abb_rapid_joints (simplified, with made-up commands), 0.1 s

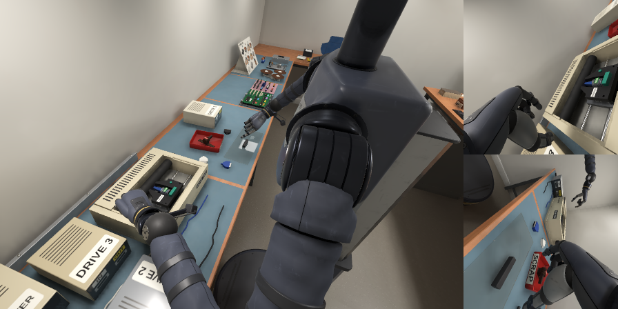R joints -23 80 -31 75 0 47 -7, 349 -517 93, 65 0 -76, 5 100 4, 66, tips 15 -9 124, 15 102 125, 6 43 74, -10 41 66, -21 39 59. L joints -4 46 -24 119 15 -29 14, 492 205 194, 49 -6 -87, -73 52 -44, 31, tips 15 -15 125, 15 -79 126, 6 -43 75, -10 -40 66, -22 -39 60. Torso joints 865. Base. Camera 130 491 764, 21 -74 -63, -93 -35 10
T_ROB_R: MoveAbsJ [-22.7,80.3,-30.7,75.1,0.3,47.2,-6.6], v10, fine, tool0;
T_ROB_R: g_MoveTo 66.5;
T_ROB_R: Set_thumb [14.6,-8.7,124.1];
T_ROB_R: Set_index [14.7,102.3,124.6];
T_ROB_R: Set_middle [6.1,43.3,74.5];
T_ROB_R: Set_ring [-10.1,40.6,66.0];
T_ROB_R: Set_little [-21.0,38.8,59.2];
T_ROB_L: MoveAbsJ [-4.3,46.3,-23.8,118.9,15.1,-29.1,13.6], v10, fine, tool0;
T_ROB_L: g_MoveTo 31.1;
T_ROB_L: Set_thumb [15.1,-15.1,124.7];
T_ROB_L: Set_index [14.9,-78.8,125.5];
T_ROB_L: Set_middle [6.5,-43.5,74.6];
T_ROB_L: Set_ring [-9.9,-40.1,65.6];
T_ROB_L: Set_little [-21.6,-38.8,59.7];
Set_torso [864.7];
Set_base [0.0,0.0,0.0];

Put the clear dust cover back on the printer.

T_ROB_R: MoveAbsJ [-15.5,73.2,-33.9,67.0,-9.7,49.4,-4.4], v400, fine, tool0;
T_ROB_R: g_MoveTo 66.3;
T_ROB_R: Set_thumb [14.7,-8.6,124.1];
T_ROB_R: Set_index [14.8,102.4,124.5];
T_ROB_R: Set_middle [6.1,43.2,73.8];
T_ROB_R: Set_ring [-10.2,40.3,65.9];
T_ROB_R: Set_little [-21.0,38.9,58.8];
T_ROB_L: MoveAbsJ [-15.9,38.4,-11.1,116.9,6.6,-22.0,19.3], v600, fine, tool0;
T_ROB_L: g_MoveTo 30.5;
T_ROB_L: Set_thumb [15.2,-15.8,123.9];
T_ROB_L: Set_index [14.9,-78.7,125.5];
T_ROB_L: Set_middle [6.5,-43.5,73.8];
T_ROB_L: Set_ring [-10.0,-40.1,65.5];
T_ROB_L: Set_little [-21.4,-38.7,59.7];
Set_base [-0.1,0.0,0.0];
